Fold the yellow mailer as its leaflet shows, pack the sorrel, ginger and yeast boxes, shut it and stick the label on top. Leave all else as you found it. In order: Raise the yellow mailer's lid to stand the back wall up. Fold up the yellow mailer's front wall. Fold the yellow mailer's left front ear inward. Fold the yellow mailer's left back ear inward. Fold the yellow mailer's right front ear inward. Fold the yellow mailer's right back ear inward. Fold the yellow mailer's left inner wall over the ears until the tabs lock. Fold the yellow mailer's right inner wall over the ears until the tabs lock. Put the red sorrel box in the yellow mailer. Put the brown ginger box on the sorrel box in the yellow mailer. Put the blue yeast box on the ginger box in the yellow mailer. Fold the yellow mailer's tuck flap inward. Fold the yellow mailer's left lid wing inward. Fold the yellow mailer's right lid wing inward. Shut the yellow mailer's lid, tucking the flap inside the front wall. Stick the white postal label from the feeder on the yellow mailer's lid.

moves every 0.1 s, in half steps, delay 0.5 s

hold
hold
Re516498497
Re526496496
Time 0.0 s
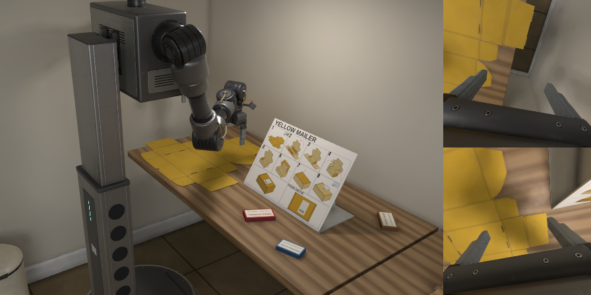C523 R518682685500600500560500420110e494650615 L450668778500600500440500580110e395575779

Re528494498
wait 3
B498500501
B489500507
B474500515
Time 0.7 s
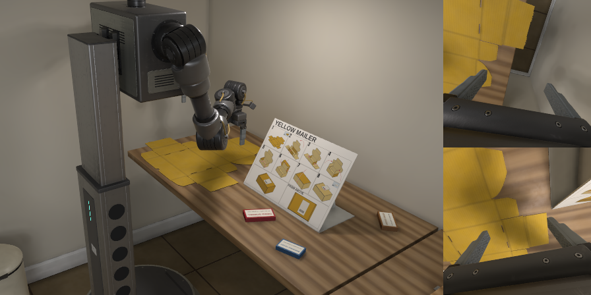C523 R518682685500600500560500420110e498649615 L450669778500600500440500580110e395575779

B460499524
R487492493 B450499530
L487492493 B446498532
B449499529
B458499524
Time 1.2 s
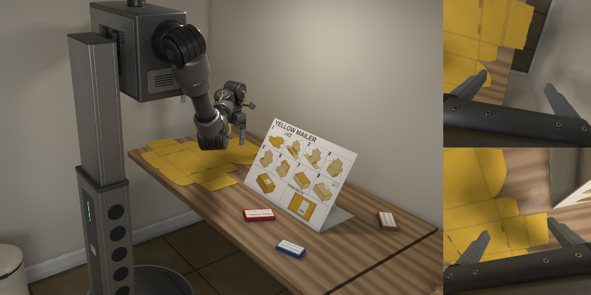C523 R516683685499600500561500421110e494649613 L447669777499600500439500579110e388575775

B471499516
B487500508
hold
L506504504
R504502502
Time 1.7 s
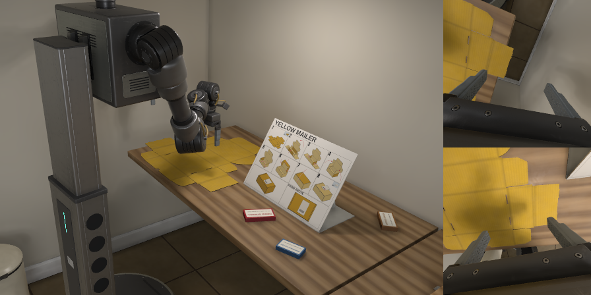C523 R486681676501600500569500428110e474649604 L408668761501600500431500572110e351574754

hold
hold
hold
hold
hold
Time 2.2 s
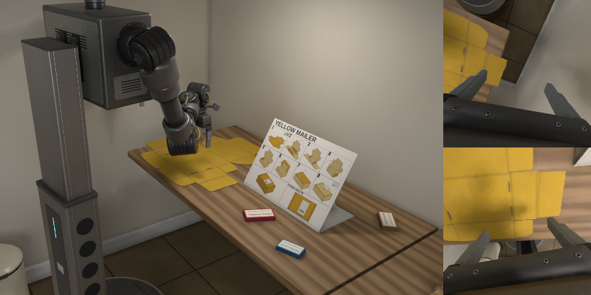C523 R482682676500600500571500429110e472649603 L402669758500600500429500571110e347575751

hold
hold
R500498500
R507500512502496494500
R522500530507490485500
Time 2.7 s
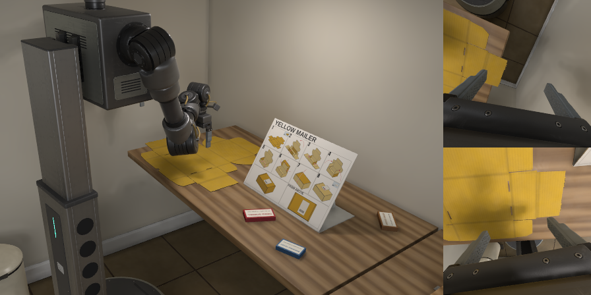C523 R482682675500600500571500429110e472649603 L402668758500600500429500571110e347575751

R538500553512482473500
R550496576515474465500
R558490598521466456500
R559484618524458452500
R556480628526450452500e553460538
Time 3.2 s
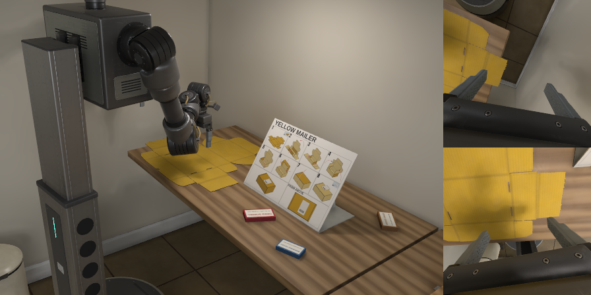C523 R483682677503600501572499431110e473648604 L402668757500600500429500571110e347575751

R548478633526442452500e559452540
R540482627525438456500e561444539
R531488616519436462500e559440540
R527496594512436471500e557438536
R527504570504440480500e554438530
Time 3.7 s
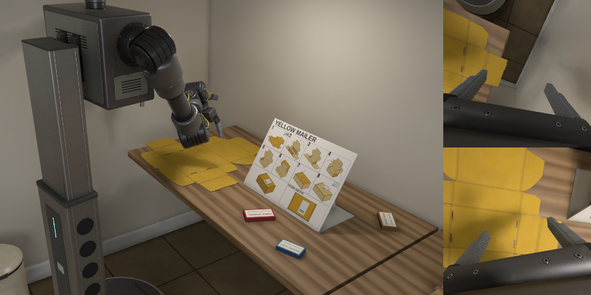C523 R496680701534591522585480452110e484640613 L402668758500600500429500571110e347575751

R530508548499446486500e548440526
R532512528495456490500e542444523
R533512510494466494500e535450517
R530510500492474499500e527460512
R524506496492482501500e519470509
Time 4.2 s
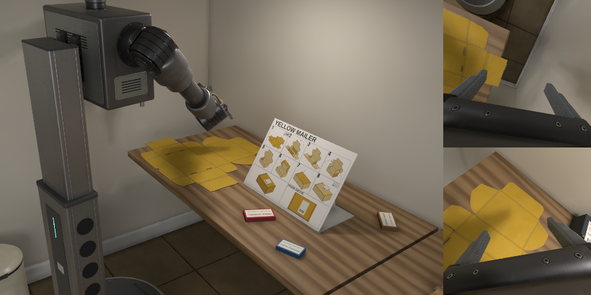C523 R505677729540572557589455495110e498625623 L402668758500600500429500571110e347574751

R514502497
R506498500498498500500
hold
hold
hold
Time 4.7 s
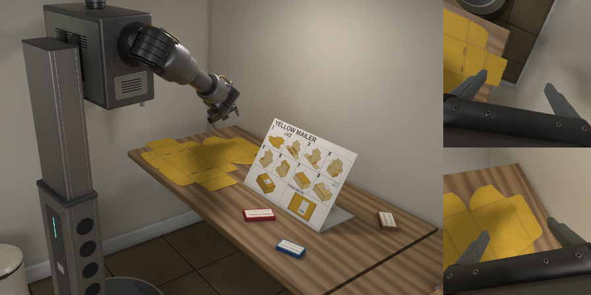C523 R513680734525573564582450526110e506614628 L402668758500600500429500571110e347575751

R500502500
R500510498e502510500 L500510500e500510500
R500526498e502524500 L500526500e500526500
R500542500e500540500 L500542500e500540500
R500552502e496548500 L500552500e500550500
R500558500e494552500 L500556500e502552500
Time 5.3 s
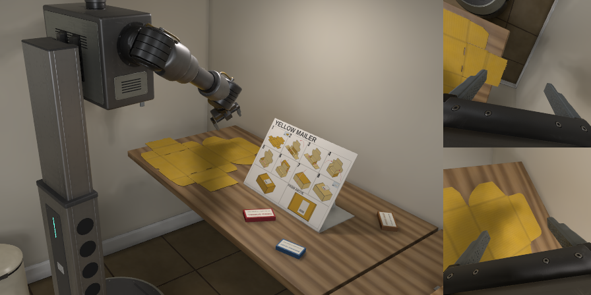C523 R514680734523574563582450528110e506613628 L402668758500600500429500571110e347575751

R500550500e498548500 L500550500e500548500
R500546498e500546500 L500546498e500546500
R500542498e502544500 L500544498e500546500
R502544498e502544498 L500544498e500546500
R502538500e504542498 L502538500e498542500
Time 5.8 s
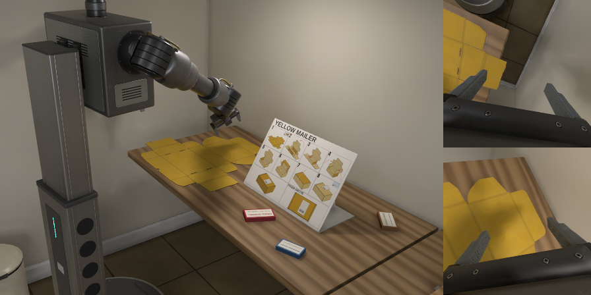C523 R514690734523574563582450528110e506622628 L402678758500600500429500571110e347585751

R500526500e506536498 L500526500e498532500
R500510500 L500510500
hold
hold
hold
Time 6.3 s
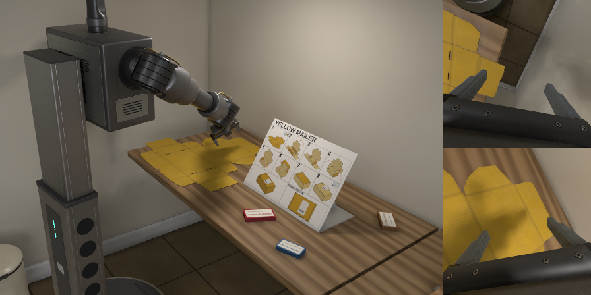C523 R514702734523574563582450528110e506634628 L402690757500600500429500571110e347596751

hold
R500502500500500500460 L553510510505502490460
R500502500500500500460 L608518518511504481460
R500506502500498500460 L638522521514506477460
R502508502500498500460 L638522521514506475460
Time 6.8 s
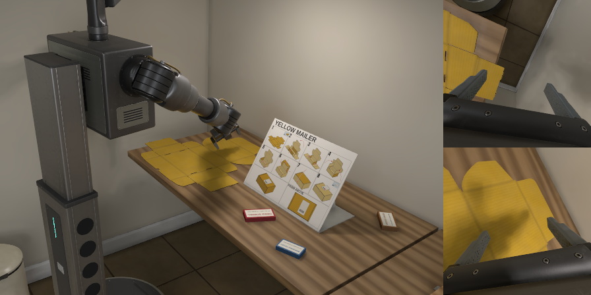C523 R514704734523574563582450528110e507636628 L402692757500600500429500571110e347598751

R502508500500500500460 L636522522514506473460
R500510498500500500460 L636522524514504473471e570530493
R500512500500500500460 L636522524516504475500e577526490
R502516500500500500460 L636520522516506475500
R502524500500500500464 L636520522514506475500
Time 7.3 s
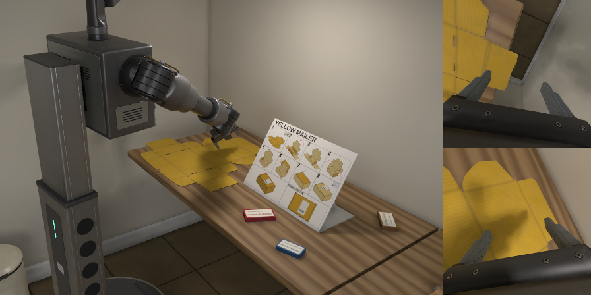C523 R514705735523574563582450529079e506636628 L426696762515599508432504574073e360603751

R500532500 L634520522514504473500
R498540500 L636520522516504473500
R500544500 L626522520514506475500
R500544498 L583540514509504483500e565540463
R498536498 L535554505e540538469
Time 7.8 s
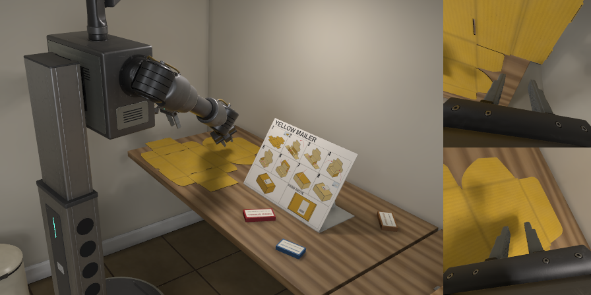C523 R514708734523574563582450529014e504638629 L457701767534592517437509577044e379612748

R489520491 L504542500e515526483
R479518484 L498518502
R470518476
R468518474
R466518473
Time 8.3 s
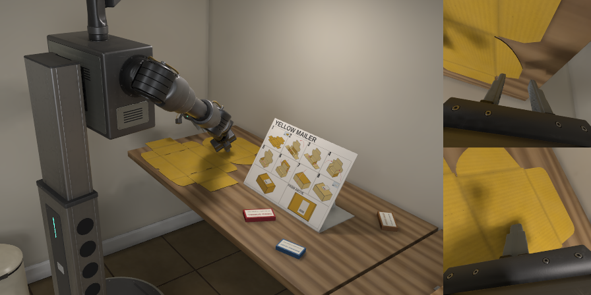C523 R514718735523574564582450529000e496640632 L484709772551583524442513580044e397622739

R468518474
R476518480
hold
L502502500
R493518492
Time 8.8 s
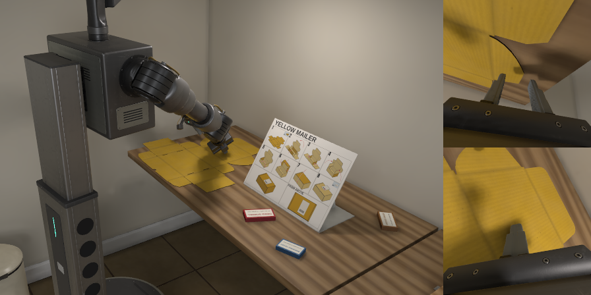C523 R509718731524572565581449527000e501644626 L484712772551582524442512580044e397624739

hold
hold
hold
L500502502
hold
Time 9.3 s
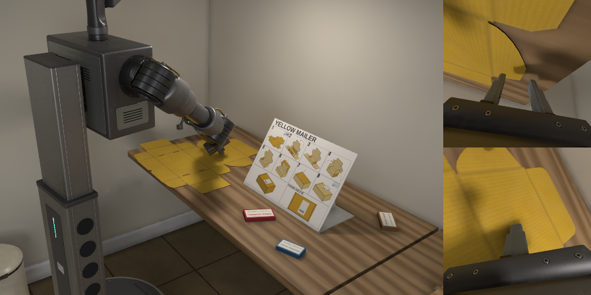C523 R507718729524572565581449527000e502645624 L484713771551582524442513580044e397624739

L502502502
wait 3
R496518494 L506500506502502500500
R498518496 L513502509
L513512507500502500500
L508524501
L504530500
L502528500
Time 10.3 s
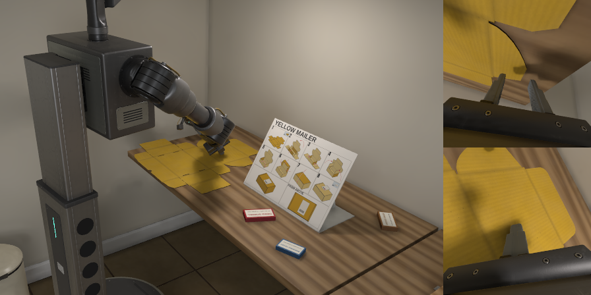C523 R507718729524572565581449527000e502645624 L485713772551582524442512581044e398624738

L505520492
L511510487
L515508483
L518506479
L515504485
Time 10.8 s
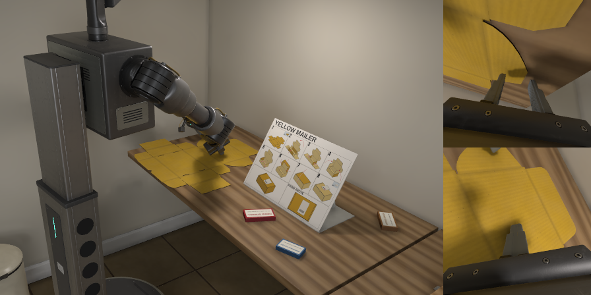C523 R507718729524573565581449528000e501645625 L486718772552582524443512581044e402627735

L511500489
L511488489494504496500
L513476487492504495500
L515464485485502489500
L519458481479502484500
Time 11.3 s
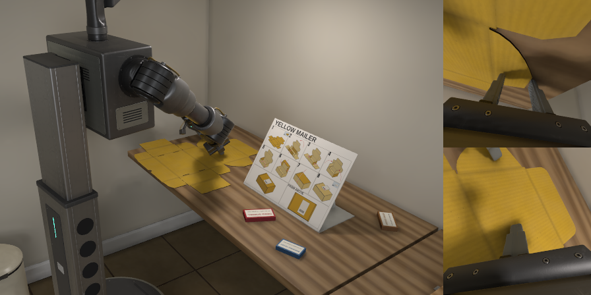C523 R507718729524573564581449528000e501645625 L488718770551582526442510581046e403628734

L522456474470502480500e475484518
L522456472466504477500e477488516
L509468491468504478500
L491488517475502482500
L479516536479500486500
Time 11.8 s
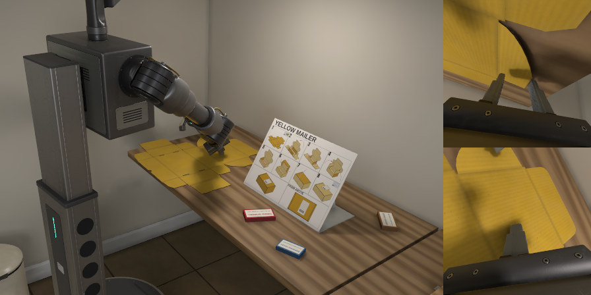C523 R507718729524573564581449528000e502645625 L488711769555581520443520580046e398625737

L479536538481500487500
L489550519483500489500
R498518496 L500546502485500489486
L514526479481500485500
L527506464477500482500
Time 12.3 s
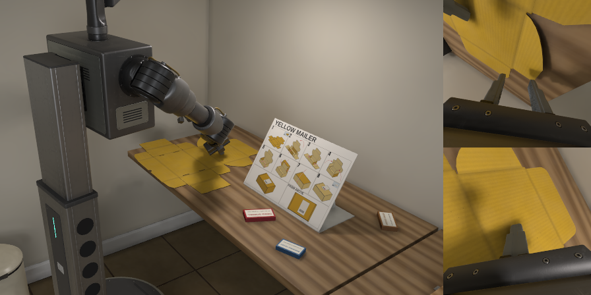C523 R507718729523573564582449528000e501645625 L487706771568573500449547572044e394625739

L535502461479498484500e530524468
R498518496 L541510461483498485484e541530455
L527514482489496491500e535530455
L512510495496500496500e521528462
Le506516479
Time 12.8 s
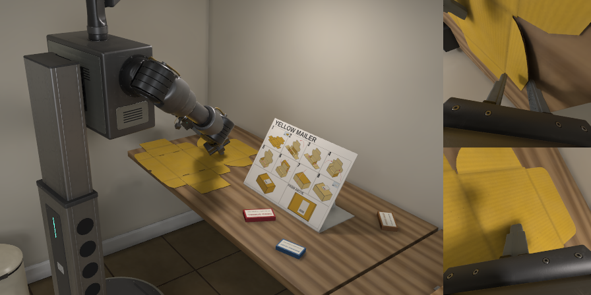C523 R507718729524573564582449528000e501645625 L488713770576564490455563564031e404633730

hold
hold
L502502502500500500485
hold
Le492498507
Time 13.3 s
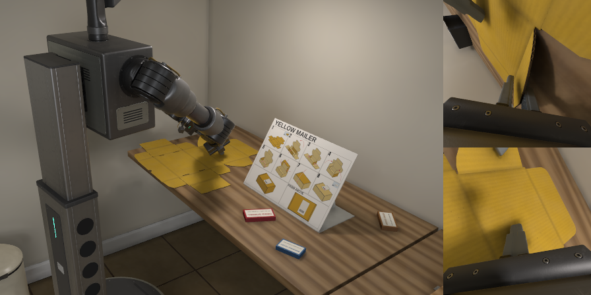C523 R507718729524573564582449528000e502645625 L493715765580558485460571558015e410640721

hold
hold
hold
hold
R500492498496502502500 L502504502500500500506
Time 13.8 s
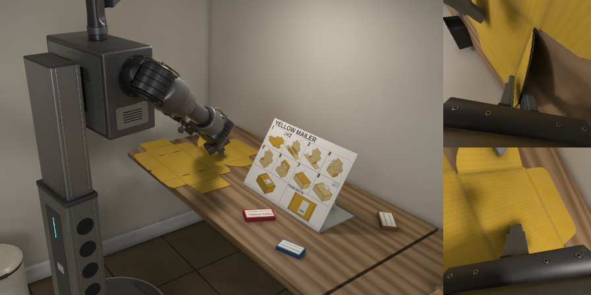C523 R507718729524573564581449528000e502645625 L493715765580558485460571558003e410640722

R496470494498504502500e521488492
R464458475e532498471
R428462449502502500500e530516452 L500502500
R402478429504502500500e518532444
R394490424506502500500e508534449
R388498422508502499500e501530458
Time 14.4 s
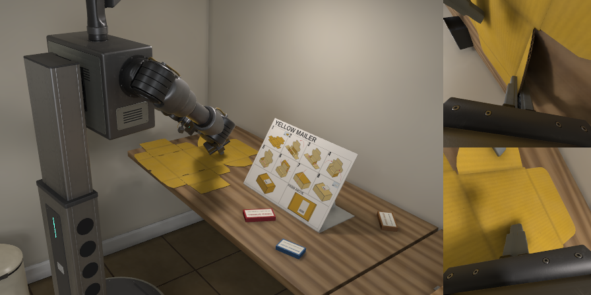C523 R506714729524573564582450527000e503644624 L493715765581557484460572558002e410640722

R390498422508502499500e496520474
R390500422506502500500e494508494
R398502428506504500500
R409520437
R428540449
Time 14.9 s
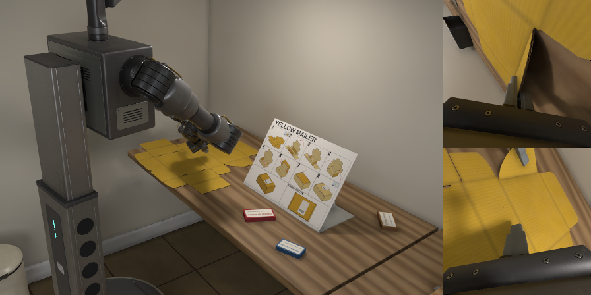C523 R484710713526571566582448523000e508651612 L493715765580557485460571558003e410640721

R458550471500500500500
R485546489 L500500502502500500500e489494511
R500528498 L498488500506504496500
L494474496509508491500
L490464495509512489500
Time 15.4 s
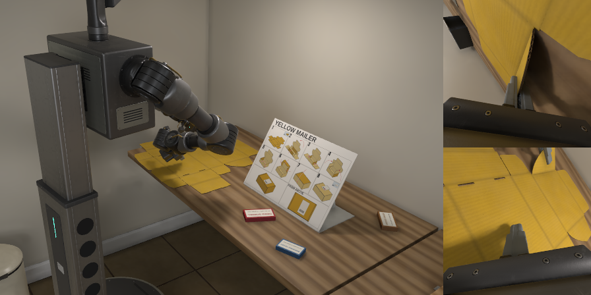C523 R459713695527568568583447520000e504651616 L493715765581557485460571558003e410640721

L487462493509514489500
R502516500 L487456491511518489500
L475440482513530489500
L462424471517544489500
L447424462520558496500
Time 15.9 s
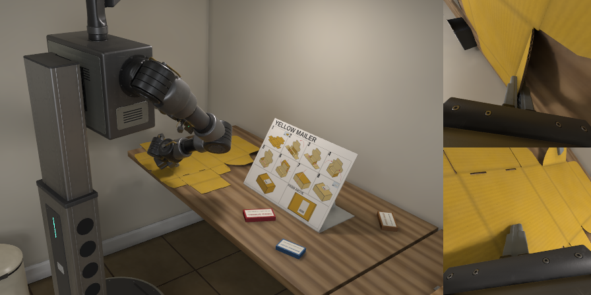C523 R457718694527567569583447519000e502651618 L492710764583554485466570563003e399635731

L436432457522568504500
L430446453527570508500
L426456456531568508500
L425470458533570508500
L431480463531564508500
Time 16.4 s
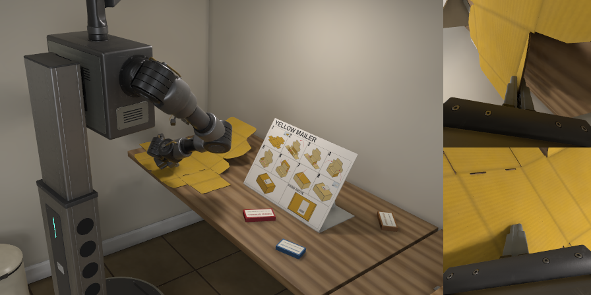C523 R457718694527567569583447519000e502651618 L484695758581549468493562579003e387622743

L458490477519540507500e516454505
hold
L500500498498504502500
hold
L502500500498502502500
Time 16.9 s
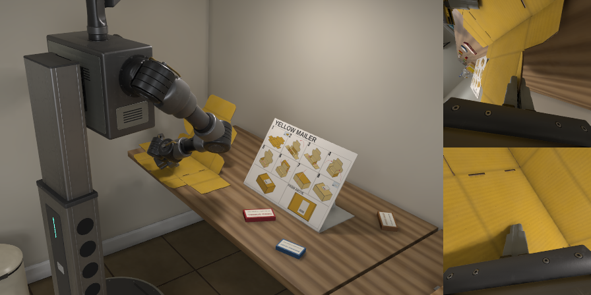C523 R457718694527567570583447518000e502651618 L466684748552566445540538583003e387598749

L502500500498502502490
L489500491498508500500
L468498478496520496500
L447502464499528488500e467506509
L434512455504530480500e443510510
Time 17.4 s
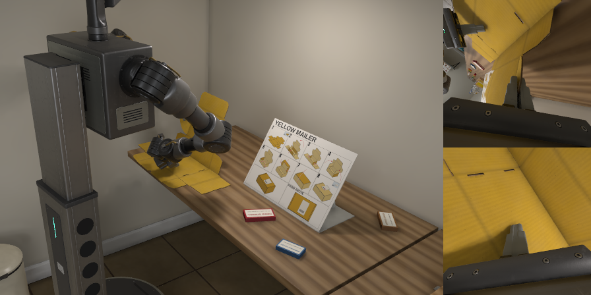C523 R457718694527567569583447519000e502651618 L464684747547568444545536581003e387596749

L430522449512528471500e425516512
L432532449517526467500e418524508
L442538456519520466500e418532502
L453540463520516468500e426540498
L464538473520514470500e439538495
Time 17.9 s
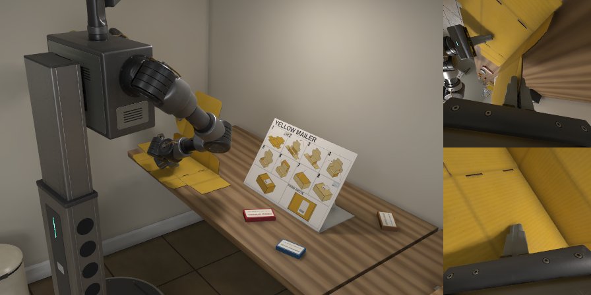C523 R457718694527567570583447519000e502651618 L455683742546564439562527574003e378596751

L472538476520514470500e455534493
L481532483512510479500e473524494
L491524493503506492500
hold
L502518500
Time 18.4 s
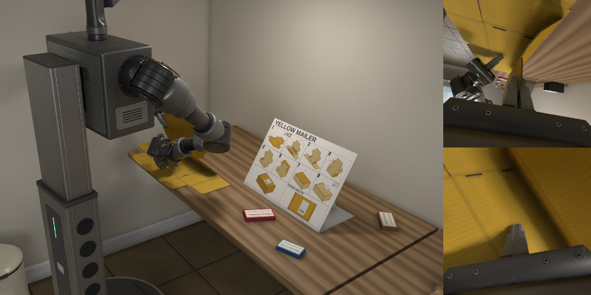C523 R457718694527566570583447518000e502651618 L441689731554562443577490563002e358601752

hold
hold
hold
hold
hold
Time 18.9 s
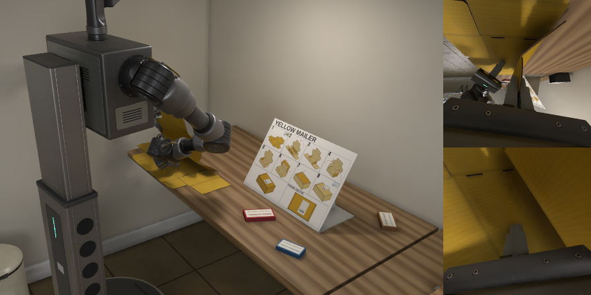C523 R457718694527567570583447519000e502651618 L438691729559560446578477558002e353603751

hold
hold
hold
hold
hold
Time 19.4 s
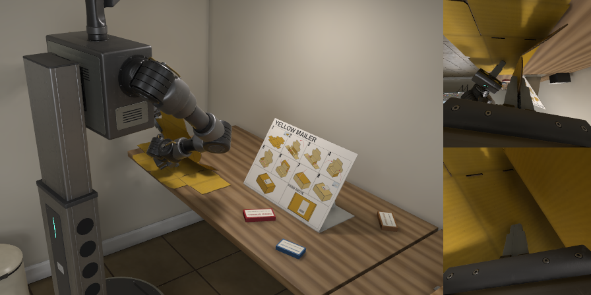C523 R457718694527567570583447519000e502651618 L438692729558560446578477558002e353603751

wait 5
L513504507491498509500
L523494512485496515518
L536476519477496516500
L544464525471496514500
L559466534459494517500
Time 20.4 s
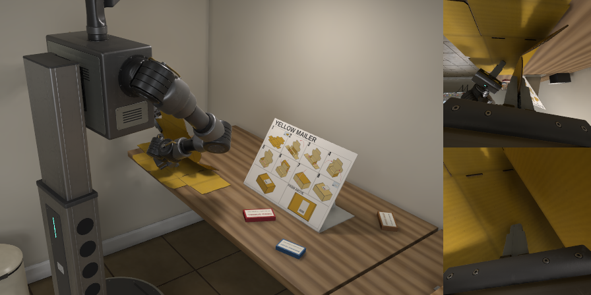C523 R457718694527567570583447519000e502651618 L438692729558560446578477558002e353603751

L570476547452490522500
L576486550444488526500
L568488551444486526500
L531480564463490517500
L488470575
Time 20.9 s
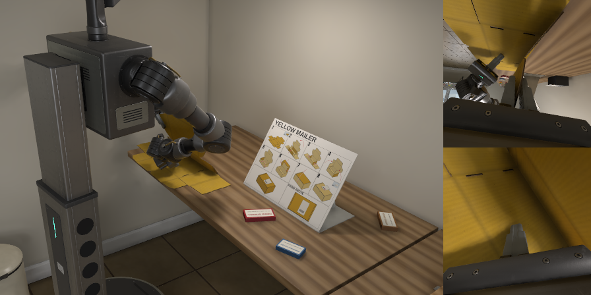C523 R457718694527567569583447519000e502651618 L446685734553555436578499563020e363603751

L445466570502500502500
R504514502 L425474544508500501500
R504498502496498500500 L437498493516500501500
R504480502494496502500 L461526441526500502500
R506472504493494509500 L473540412535502505500e405468511
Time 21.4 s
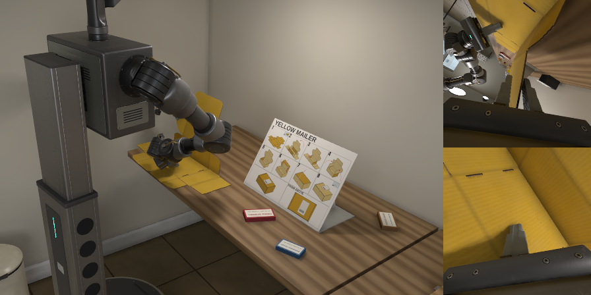C523 R457718694527567569583447519000e502651618 L458680747551539423570534563020e386613746

R511476509487488517500e513534437 L470540400540502505500e410478507
R521488514482484521500 L466542394544502505480
R540496525480480524500 L466544392544502505500
R550502528478478526500 L466546394545502507500
R557502534478478528500e498488520 L466548392545502507500
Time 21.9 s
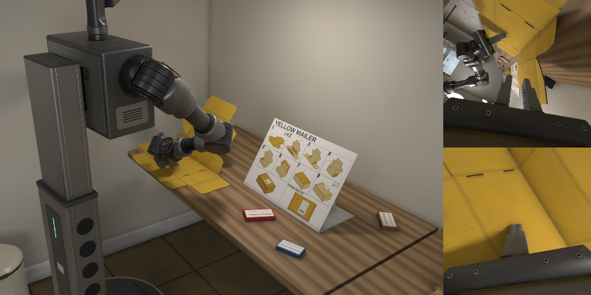C523 R458714695524570568583450523000e504653614 L443681744550552431569524568020e366603751

R553506534480482526500 L466546392547502506500
R549516532487488515500 L466546394547502506500
R540528527492494507500 L464546392547502506500e546544498
R525536516 L463542390544500505500e577560490
R513536507 L464542392544500505500
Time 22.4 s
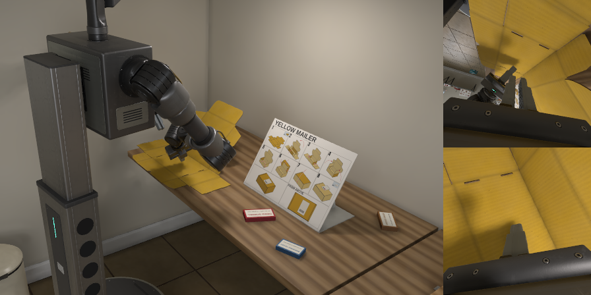C523 R466713700500582558586471542000e502659604 L435691720546575453570502572000e352601751

R504524502500500500500 L467542404542500505500
L477548430534502503500e611592451
L494558468518500503500e517594457
L500562494506500502500e445580468
L497540508e441540487
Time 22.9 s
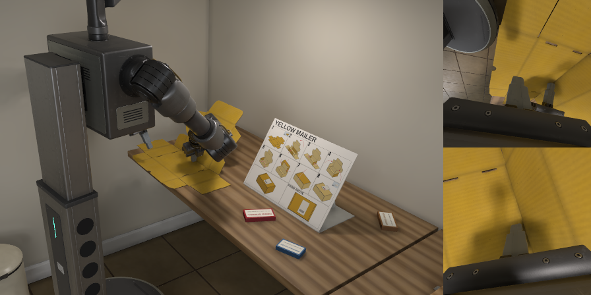C523 R475718707487586550585483550000e503655611 L426702692541590486571478567000e366614749

R504524502 L501516508
hold
hold
hold
hold
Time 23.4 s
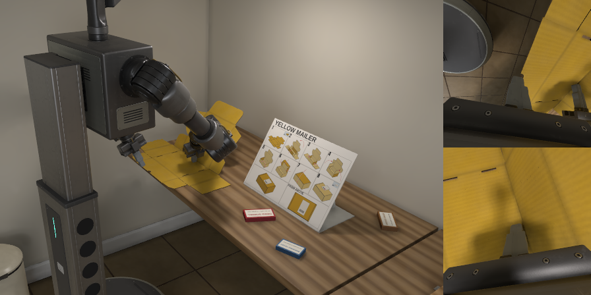C523 R475718707486585551585484550000e503655611 L422715678539592504572467561000e371634740

L500502506
L503502508
hold
hold
hold
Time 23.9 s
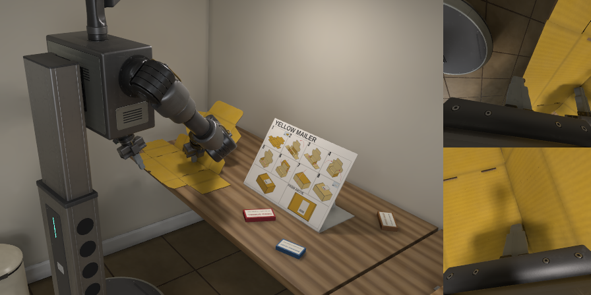C523 R475718707486585551585484550000e503655611 L422715679539592504572467561000e370634740

L504530504500498500500
L508554503
L513546509500498500500
L519516515
L517486513
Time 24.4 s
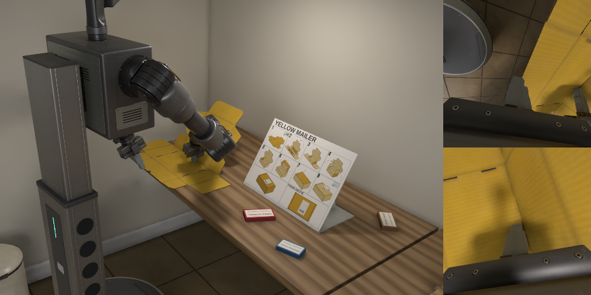C523 R475718707486585551585484550000e503655611 L422716680539592504572467561000e369634740

L513466509e531474514
L515456511e543464517
L521452512e547462516
R502526500 L527450518498498496500e527462518
L534450523495498490500e498462520
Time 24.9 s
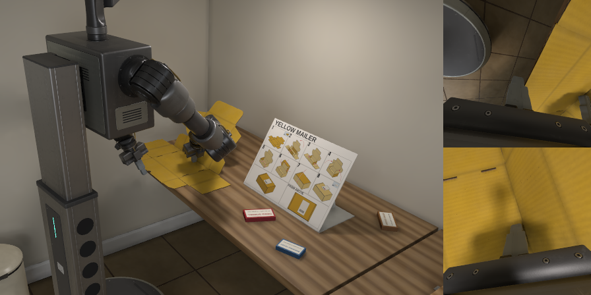C523 R475718707487585551585484550000e503655611 L424723681539592505571466561000e367638738

R500528498 L547456535485498483500
L556464546474498480500
L558474552470500480500
L562482553472500480500
L566498553481498481500
